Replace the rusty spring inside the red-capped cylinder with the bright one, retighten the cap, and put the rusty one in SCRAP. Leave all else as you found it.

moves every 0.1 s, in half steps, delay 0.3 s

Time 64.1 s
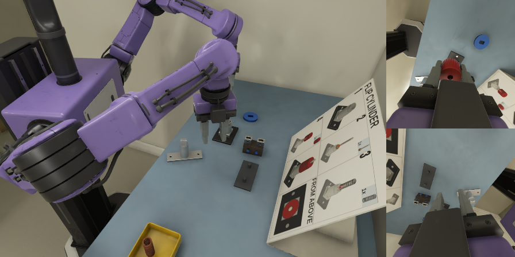C539 R505608365501600501401501484038e449560305 L518609430499600501599501487044e458545490

L503524482
L502514497498498499500
hold
hold
hold
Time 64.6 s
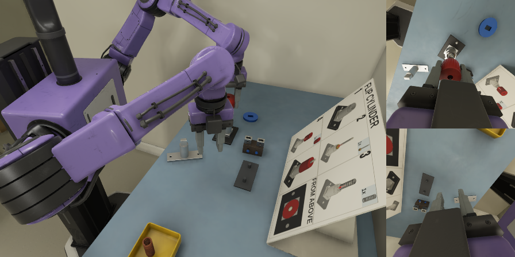C539 R502608358500600501401501484038e443561298 L521615416500600500600500498044e461542473

hold
hold
L499516502500494500500e497496488
L499534502500490500500e494494478
L497548500500486500500e497494475
L500550500500488500500e500496474
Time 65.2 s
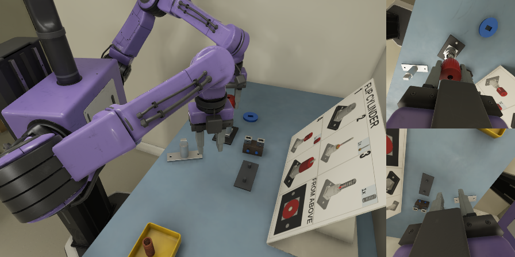C539 R502608358500600500401500485038e444561298 L521615416500600500600500499044e462542473

R500498500 L500544500500492500500e500498477
L500540500500496500500e501500478
L500532500
L498528499
L499520502
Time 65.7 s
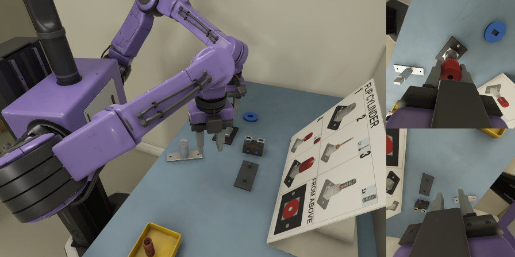C539 R502608358500600500401500485038e444561298 L521624416500600500600500507044e461542468

hold
hold
hold
L500502500
L500506500500506500500
